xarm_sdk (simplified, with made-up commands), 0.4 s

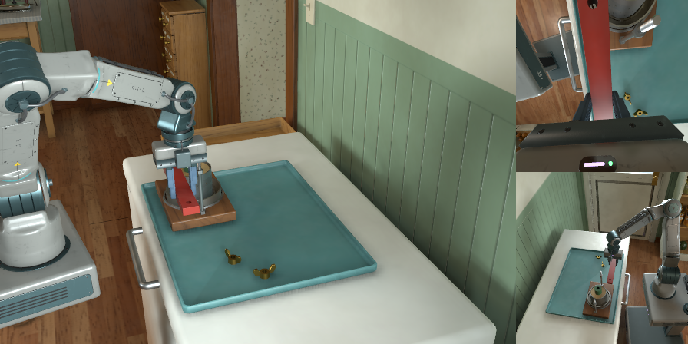R 384 -126 163, -1 0 -100, 98 -18 0, 35. Camera -45 -1282 826, 42 79 -45, 88 -48 -2
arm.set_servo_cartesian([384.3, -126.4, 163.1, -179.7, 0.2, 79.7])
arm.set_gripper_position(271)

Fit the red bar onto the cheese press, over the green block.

arm.set_servo_cartesian([411.2, -43.7, 219.0, -179.7, -0.1, 79.6])
arm.set_gripper_position(0)
